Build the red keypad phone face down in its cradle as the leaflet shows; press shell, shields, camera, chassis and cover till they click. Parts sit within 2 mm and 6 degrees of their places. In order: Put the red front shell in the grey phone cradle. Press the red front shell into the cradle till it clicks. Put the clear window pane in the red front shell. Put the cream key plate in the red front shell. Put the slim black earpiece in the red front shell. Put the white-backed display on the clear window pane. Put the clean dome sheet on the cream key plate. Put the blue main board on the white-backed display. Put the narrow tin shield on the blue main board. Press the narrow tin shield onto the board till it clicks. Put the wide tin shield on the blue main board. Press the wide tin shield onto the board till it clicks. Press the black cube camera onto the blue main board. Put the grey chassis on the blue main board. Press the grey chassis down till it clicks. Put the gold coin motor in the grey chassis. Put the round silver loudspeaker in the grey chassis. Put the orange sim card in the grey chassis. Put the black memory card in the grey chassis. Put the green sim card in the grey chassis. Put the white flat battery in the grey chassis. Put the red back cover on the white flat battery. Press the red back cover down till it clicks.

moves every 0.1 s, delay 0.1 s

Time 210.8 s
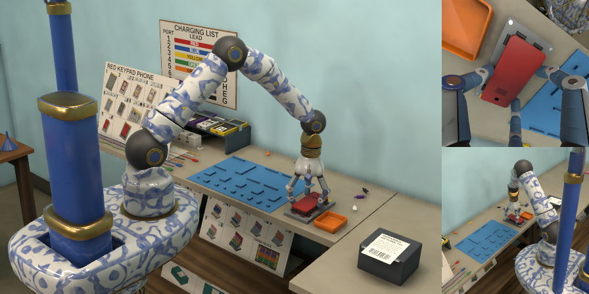C523 R566702619499600502425498566073t500454647i537522647m462522647e504587605

hold
R499500499
hold
Rt500504500i500497500m501497500
Rt500501500i500499500m500499500
Rt500499500i501500500m499500500
Rt500499500i501501500m499501500
Rt500498500i502501500m498501500
Rt500498500i503501500m497501500
Rt500497500i503501500m497501500
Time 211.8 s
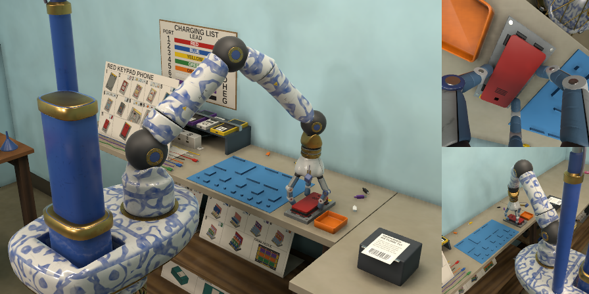C523 R566702619499600502425498566078t500451647i539523647m460523647e504587605

Rt500499500i503502500m497502500
Ri503501500
Rm498501500
hold
R499497499
R499493499
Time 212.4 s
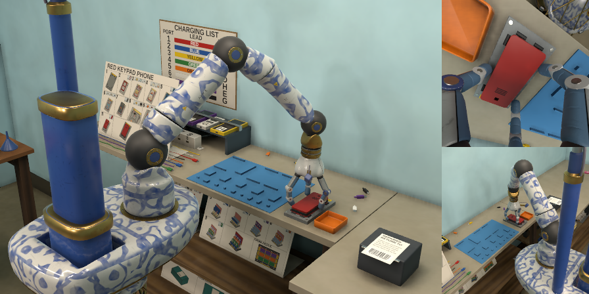C523 R566702619499600502425498566083t500450647i543525647m458525647e504587604

R499492499
R499493499
R499496499
hold
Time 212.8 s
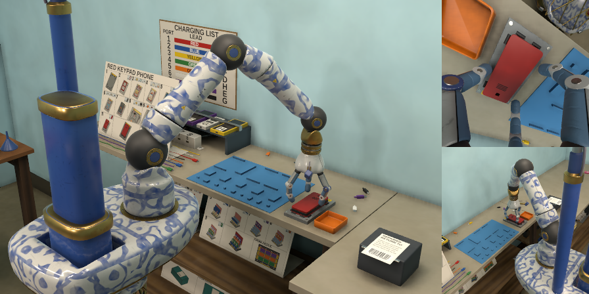C523 R566699619499600502425498566083t500450647i543525647m458525647e503586604

hold
R500501499t500503500i498499500m502498500
R501502498t500508497i493496496m507496496
R501502498t500512492i490494492m510494492
R501502498500500499500t500512490i490494490m510494490
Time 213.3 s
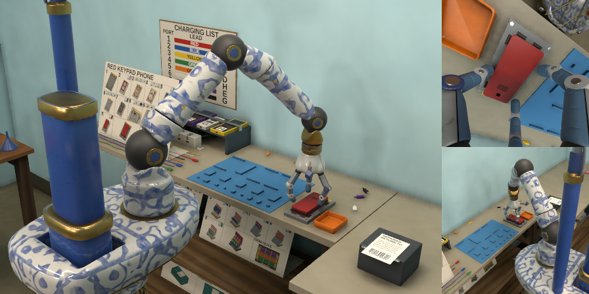C523 R566700619499600502425498566067t500458644i536521643m464521643e503586604

R501503498t500512489i489494490m511494490
R500504498t500509495i497498500m503498500
R500505498t500508498i489494498m511494498
R500504498t500496503i498499497m502499497
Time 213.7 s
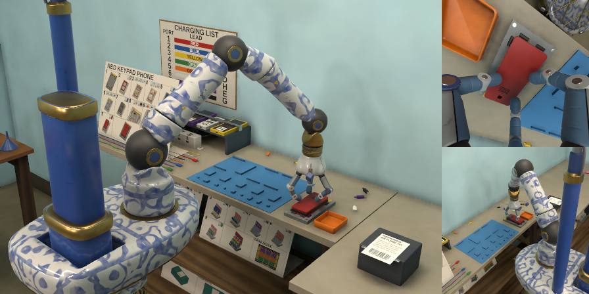C523 R567701618500600502425499566045t500471635i527516637m473516637e504587604

R500503499t500496499i500500495m500500495
R500503500t500498497i502501497m498501497
Rt500503496
R499502499t500505498i492495496m508495496
